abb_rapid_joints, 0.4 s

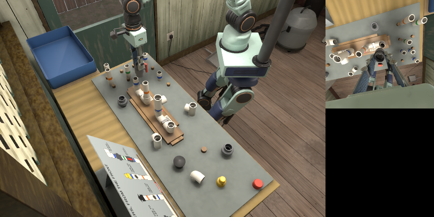R joints -25 26 -2 91 1 63 -15, 504 205 233, 0 0 -100, 60 -80 0, 33. Torso joints 416. Base. Camera 362 1001 926, 3 -61 -79, -100 -3 -1
MoveAbsJ [-25.0,25.9,-2.2,90.8,1.2,63.2,-14.6], vmax, fine, tool0;
g_MoveTo 32.9;
Set_torso [415.6];
Set_base [0.0,0.0,0.0];

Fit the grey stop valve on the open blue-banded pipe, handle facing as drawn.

MoveAbsJ [-21.5,28.9,0.4,86.6,0.1,64.0,-29.0], vmax, fine, tool0;
g_MoveTo 0.4;
Set_base [-0.1,0.1,0.0];
